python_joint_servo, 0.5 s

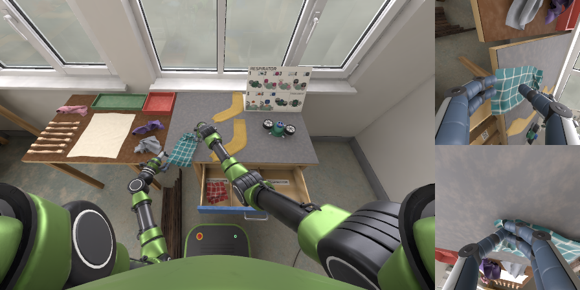R joints -29 30 55 -10 -30 -143, 678 134 788, 18 37 -91, -98 -6 -21, 0, tips 0 -8 145, 12 4 146, -12 3 147. L joints 29 -18 104 84 -44 94, 506 293 809, 66 -20 -73, 71 -15 69, 36, tips 0 27 145, 12 -26 146, -12 -26 146. Torso joints 609. Base. Head 0 57. Camera 103 1 1601, 54 0 -84, 0 -100 0
right.servo_j([-0.502, 0.521, 0.966, -0.176, -0.523, -2.496])
right.gripper.move(0.000)
right.move_thumb(0.000, -0.008, 0.145)
right.move_index(0.012, 0.004, 0.146)
right.move_middle(-0.012, 0.003, 0.147)
left.servo_j([0.508, -0.311, 1.820, 1.471, -0.763, 1.640])
left.gripper.move(0.036)
left.move_thumb(0.000, 0.027, 0.145)
left.move_index(0.012, -0.026, 0.146)
left.move_middle(-0.012, -0.026, 0.146)
torso.move(0.609)
base.move(0.000, 0.000, 0.000)
head.move(0.002, 0.999)

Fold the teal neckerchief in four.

right.servo_j([-0.503, 0.522, 0.965, -0.176, -0.523, -2.496])
right.move_thumb(0.000, 0.003, 0.140)
right.move_index(0.012, -0.005, 0.142)
right.move_middle(-0.012, -0.006, 0.142)
left.servo_j([0.553, -0.332, 1.792, 1.567, -0.802, 1.531])
